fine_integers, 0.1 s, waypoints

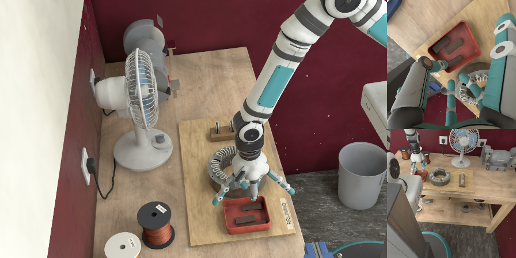R 510 12 123, -2 0 -100, -3 -100 0, 36, tips 0 -26 146, 108 -35 133, 15 21 147, -15 21 146, -108 -35 133. Camera 707 1025 1288, -4 -75 -66, -99 13 -9
50954,1205,12306,31388,-510,-282,3602,0,-2630,14631,10835,-3538,13297,1524,2095,14655,-1545,2069,14614,-10844,-3538,13310

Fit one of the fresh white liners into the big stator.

49461,-9045,12571,31376,-522,-95,3652,0,-2642,14630,11230,-3681,12906,1549,2117,14655,-1567,2072,14608,-11136,-3634,13002
